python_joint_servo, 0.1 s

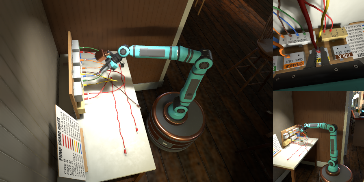R joints 24 -1 100 34 42 -48, 761 -224 241, 74 8 -67, -10 99 1, 13. Camera 908 649 1229, -28 -52 -81, -94 31 12
arm.servo_j([0.424, -0.015, 1.745, 0.596, 0.738, -0.830])
arm.gripper.move(0.013)

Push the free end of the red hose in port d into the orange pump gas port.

arm.servo_j([0.473, 0.058, 1.675, 0.552, 0.703, -0.770])
arm.gripper.move(0.000)
